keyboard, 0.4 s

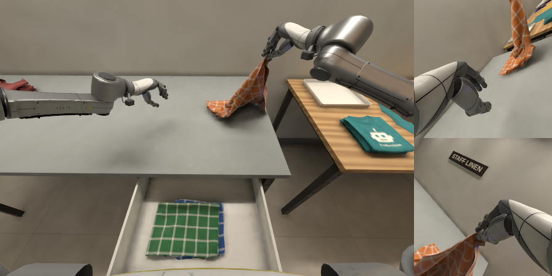R 224 226 609, -31 80 52, -41 -60 68, 0, tips 17 41 136, 26 55 136, 6 54 137, -11 51 131. L -214 426 602, 25 92 30, -59 39 -71, 37, tips 14 -24 134, 25 -77 135, 6 -77 135, -11 -78 131. Base. Head 0 49. Camera 1362, 0 75 66, 100 0 0

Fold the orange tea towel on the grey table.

R> a25 r48 s2 i2 q1 j1 L> a12 r2 s18 i1 e1 l1
